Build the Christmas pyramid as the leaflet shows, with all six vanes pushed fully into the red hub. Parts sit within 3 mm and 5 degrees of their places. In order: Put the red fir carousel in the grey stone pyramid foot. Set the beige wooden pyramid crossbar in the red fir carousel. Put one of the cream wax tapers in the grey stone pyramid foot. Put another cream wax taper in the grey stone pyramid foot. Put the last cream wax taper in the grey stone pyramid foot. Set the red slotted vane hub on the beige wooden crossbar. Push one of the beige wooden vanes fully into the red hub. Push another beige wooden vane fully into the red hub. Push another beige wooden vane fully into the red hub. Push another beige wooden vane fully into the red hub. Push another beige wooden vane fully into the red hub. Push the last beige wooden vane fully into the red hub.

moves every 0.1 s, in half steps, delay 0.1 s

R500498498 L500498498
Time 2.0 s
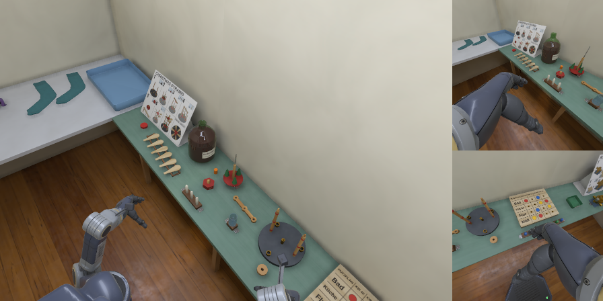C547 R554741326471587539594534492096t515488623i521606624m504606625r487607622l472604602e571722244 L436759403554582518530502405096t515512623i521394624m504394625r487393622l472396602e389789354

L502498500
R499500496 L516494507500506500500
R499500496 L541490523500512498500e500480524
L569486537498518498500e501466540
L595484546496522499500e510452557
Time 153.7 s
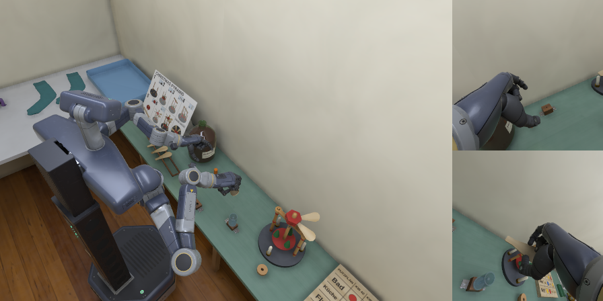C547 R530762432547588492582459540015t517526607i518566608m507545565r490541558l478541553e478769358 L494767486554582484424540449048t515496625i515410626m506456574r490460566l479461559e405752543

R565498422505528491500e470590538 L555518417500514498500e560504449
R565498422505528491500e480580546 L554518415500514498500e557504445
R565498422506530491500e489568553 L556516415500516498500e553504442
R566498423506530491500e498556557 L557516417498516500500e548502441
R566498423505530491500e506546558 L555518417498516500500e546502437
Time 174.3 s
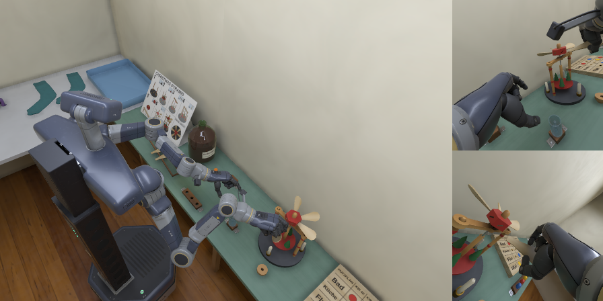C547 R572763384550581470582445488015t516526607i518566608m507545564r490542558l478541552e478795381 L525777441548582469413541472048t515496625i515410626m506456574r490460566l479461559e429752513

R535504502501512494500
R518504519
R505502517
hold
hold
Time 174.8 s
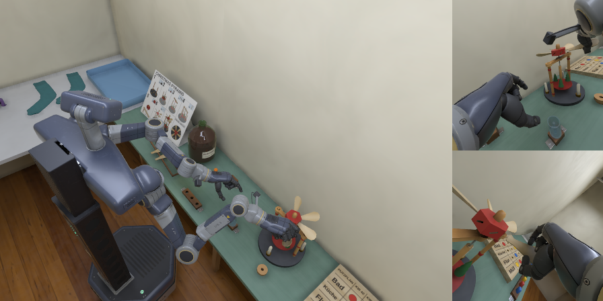C547 R579765384550580467580442482015t516526607i518566608m507545564r490542558l478541552e481794384 L525777442549582469413541471048t515496625i515410626m506456574r490460566l479461559e429752513

hold
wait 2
R496498501 L496498503
R494498503 L494500503
hold
R496496501 L496498501
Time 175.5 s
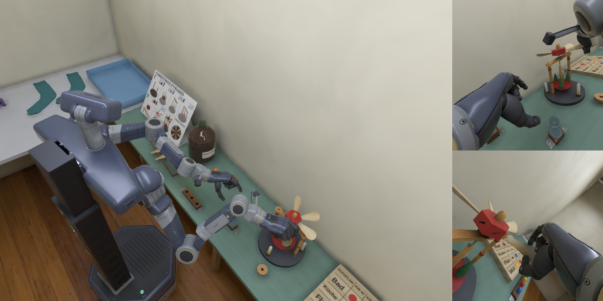C547 R578765385551580467579442482015t516526607i518566608m507545564r490542558l478541552e481795384 L524777442549582469413541471048t515496625i515410626m506456574r490460566l479461559e429752513

hold
hold
R498496500504504501500
R500496502505508503500
R503498506
R504500510502502500500
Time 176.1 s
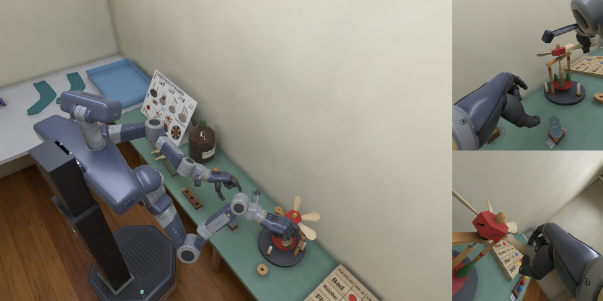C547 R579765385548581467580444478015t516526607i518566608m507545564r490542558l478541552e483793384 L524777442549582469413541471048t515496625i515410626m506456574r490460566l479461559e429752513

R502500514t500502498
R502500514500500500500
R502500514
R503500516
R503500516e506494499
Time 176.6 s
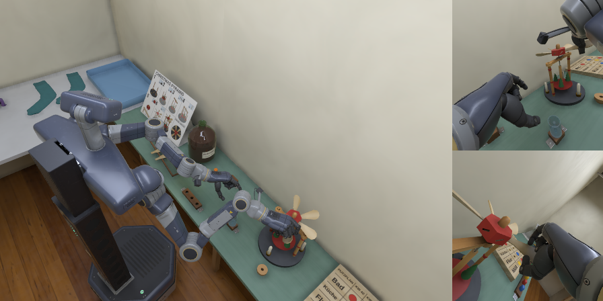C547 R580766388548581467580444478014t516526606i518565608m507545564r490542558l478541552e484793386 L524777442549582469413541471048t515496625i515410626m506456574r490460566l479461559e429752513

R502500514t501503499i500494498
hold
R498498502
Ri501496499
hold
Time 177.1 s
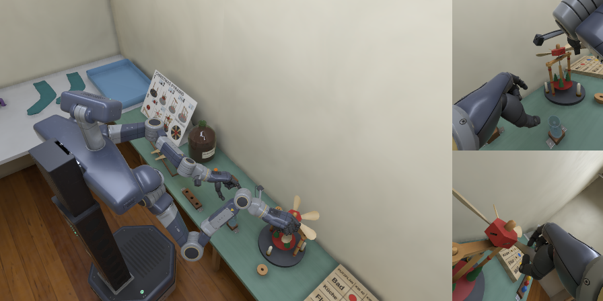C547 R581766391548581467580444478012t517528606i518563608m507545564r490542558l478541552e485792386 L524777442549582469413541471048t515496625i515410626m506456574r490460566l479461559e429752513

Rt500502499
hold
R496498499
R495496495500496498500
R497496492497492496500
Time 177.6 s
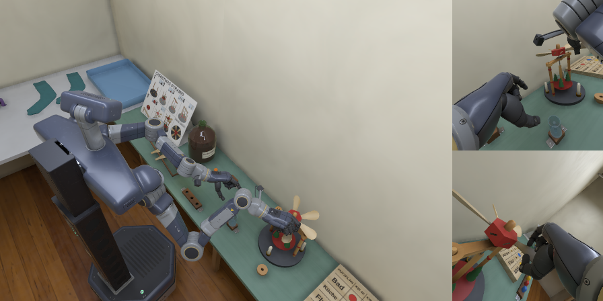C547 R581766390549581468580443479011t517528606i518563608m507545564r490542558l478541552e484793386 L524777442549582469413541471048t515496625i515410626m506456574r490460566l479461559e429752513

R497496492495488495500
R497498494495486495500
R497498496497488496500
R498498498
R498498498500498498500
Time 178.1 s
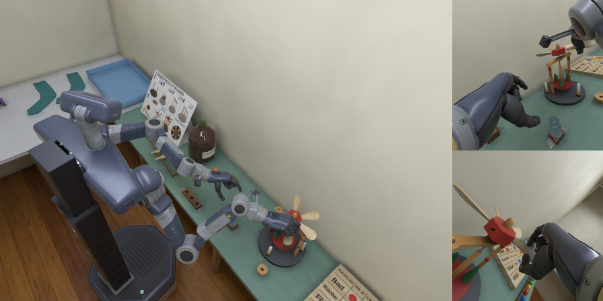C547 R581766389555578470579440488011t517528606i518563608m507545564r490542558l478541552e480795384 L524777442549582469413541471048t515496625i515410626m506456574r490460566l479461559e429752513

hold
hold
R498498502496500499500
R499498506492500499500
R500500510
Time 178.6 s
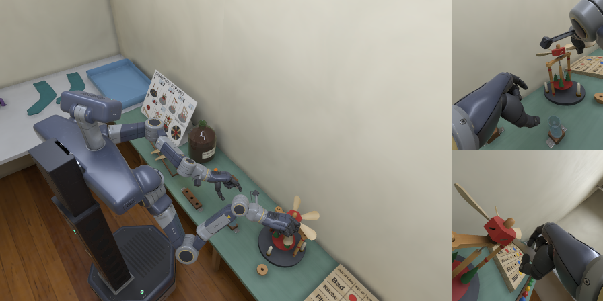C547 R582766390555577468579439491011t517528606i518563608m507545564r490542558l478541552e480795384 L524777442549582469413541471048t515496625i515410626m506456574r490460566l479461559e429752513

R500500512
R499500508
Rt500503499i500494497
R498498500
hold
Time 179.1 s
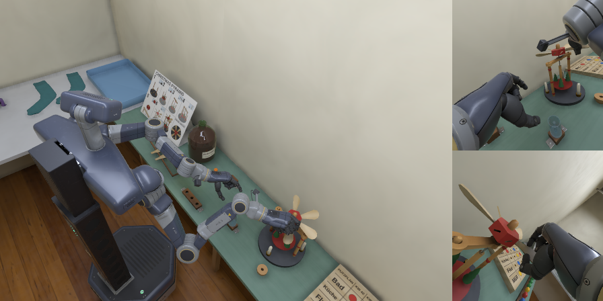C547 R582766391555577467579439491010t517529606i518562608m507545564r490542558l478541552e481795385 L524777442549582469413541471048t515496625i515410626m506456574r490460566l479461559e429752513

hold
R497496496498498498500
R497496492496496499500
R496498490495494497500
R497498492495492497500
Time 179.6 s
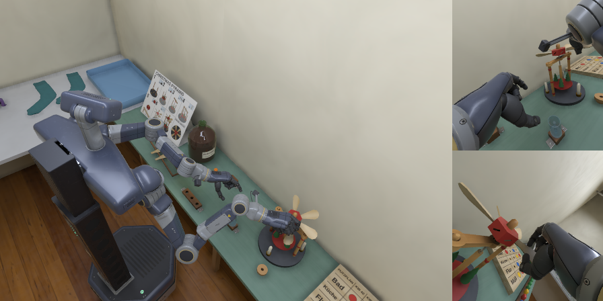C547 R582766390557575467578438495010t517529607i518562608m507545564r490542558l478541552e479796384 L524777442549582469413541471048t515496625i515410626m506456574r490460566l479461559e429752513

hold
hold
hold
L504514510499500496500
L513532518498498490500
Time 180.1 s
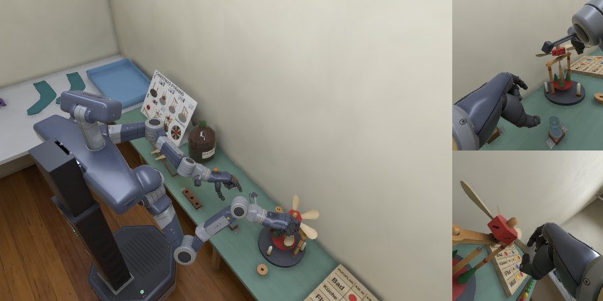C547 R582766390558575468578438497010t518529607i518562608m507545564r490542558l478541552e478796383 L525778443549581469414542471048t515496625i515410626m506456574r490460566l479461559e428753514

L523552528495496483500
L531566537494496477500
L534576543494496475500e475574494
L534576541494496475500
L533572539494496477500
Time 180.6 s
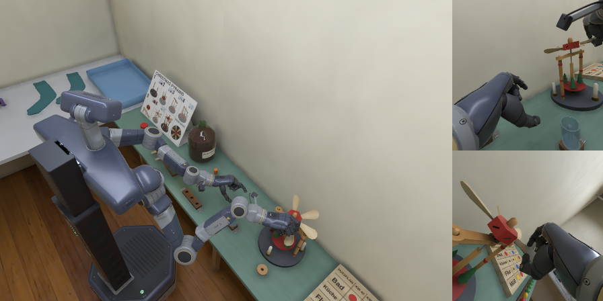C547 R582766390558575468578438497010t518529607i518562608m507545564r490542558l478541552e478796383 L535796453565568467425556466048t515496625i515410626m506456574r490460566l479461559e422771512

L529568536494496479500e484558464
L519552525497498484500e493532471
L511528514498498490500e498516478
L503510508499498494500
hold
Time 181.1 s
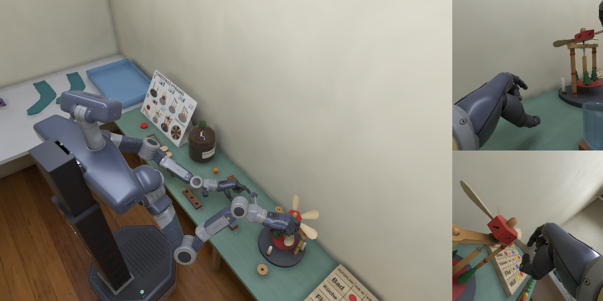C547 R582766390558575468578438497010t518529607i518562608m507545564r490542558l478541552e478796383 L540808459574559467432564463048t515496625i515410626m506456574r490460566l479461559e420780506

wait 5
L498496498
hold
hold
hold
R498498500498496500500
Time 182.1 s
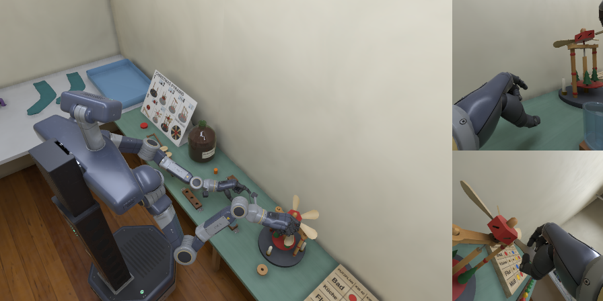C547 R582766390558575468578438497010t518529607i518562608m507545564r490542558l478541552e478796383 L540808459574559467433564463048t515496625i515410626m506456574r490460566l479461559e420780506

R500498502496494503500
R500498502497494505500
R500498502499494504500
hold
hold
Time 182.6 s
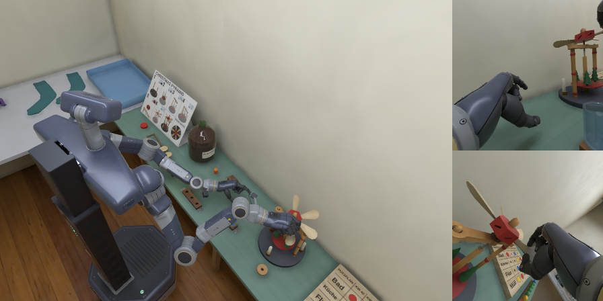C547 R583766390558576469580440502010t518529607i518562608m507545564r490542558l478541552e479795382 L540808459574559467433564463048t515496625i515410626m506456574r490460566l479461559e420780506

hold
R499498504
R499498506
R499498506
R499498506
hold
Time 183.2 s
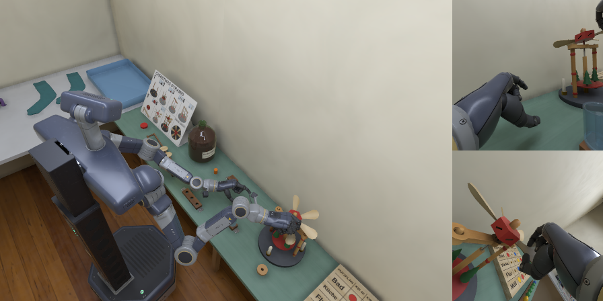C547 R583766391558576469580440502010t518529607i518562608m507545564r490542558l478541552e480794382 L540808459574559467433564463048t515496625i515410626m506456574r490460566l479461559e420780506

R496498503
hold
hold
hold
hold
R499498506
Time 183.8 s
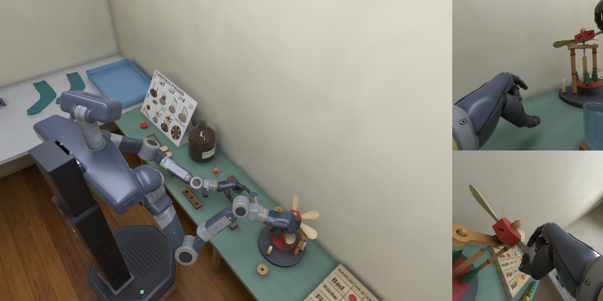C547 R583766392558576469580440502010t518529607i518562608m507545564r490542558l478541552e480795382 L540808459574559467433564463048t515496625i515410626m506456574r490460566l479461559e420780506

R500500512500502500500
R500500514
R500500514500502502500
hold
R498498502
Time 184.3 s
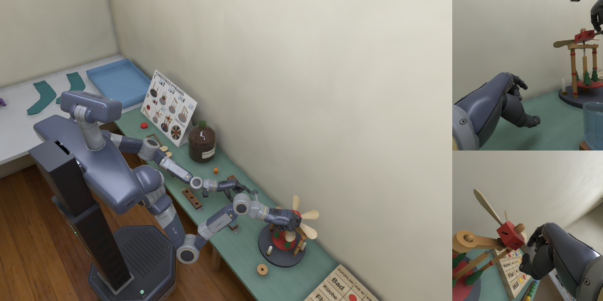C547 R584767395556576468581441501010t517529607i518562608m507545564r490542558l478541552e481794384 L540808459574559467433564463048t515496625i515410626m506456574r490460566l479461559e420780506

hold
hold
hold
R500498500500492500500
R504498499500482500500e490494479
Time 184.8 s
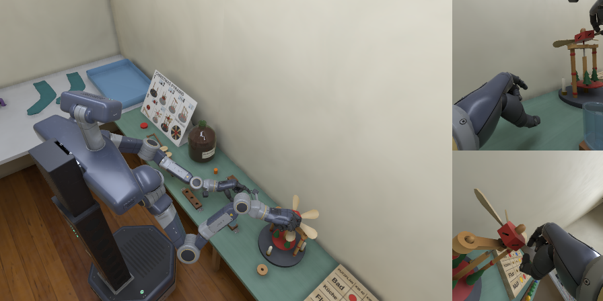C547 R585767395557576470581441503009t517529607i518562608m507545564r490542558l478541552e481794383 L540808459574559467433564463048t515496625i515410626m506456574r490460566l479461559e420780506

R508498497500474500500
R510498498500468500500
R512498498500464500500
R512498498500462500500e493486473
R512498500502462500500e502492489
